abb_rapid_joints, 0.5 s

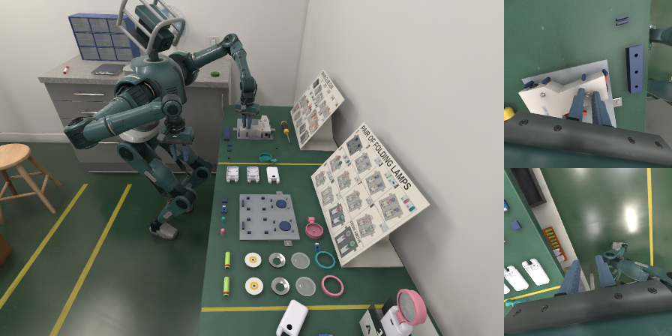R joints 122 90 -104 119 -81 105 109, 330 -409 120, 0 1 -100, -98 -19 -1, 29. L joints 119 8 -125 86 124 -66 141, 475 21 56, 0 0 -100, -98 18 0, 15. Torso joints 264. Base. Camera 761 -1130 695, -17 78 -61, 97 24 4
T_ROB_R: MoveAbsJ [121.7,89.9,-104.1,118.7,-80.7,104.8,109.0], vmax, fine, tool0;
T_ROB_R: g_MoveTo 29.0;
T_ROB_L: MoveAbsJ [118.7,8.0,-125.0,85.9,123.7,-65.6,141.2], vmax, fine, tool0;
T_ROB_L: g_MoveTo 14.9;
Set_torso [264.3];
Set_base [0.0,0.0,0.0];

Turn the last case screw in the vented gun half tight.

T_ROB_L: MoveAbsJ [118.4,8.3,-124.5,85.8,123.2,-66.0,139.0], vmax, fine, tool0;
T_ROB_L: g_MoveTo 0.0;
Set_base [0.0,-0.1,0.0];
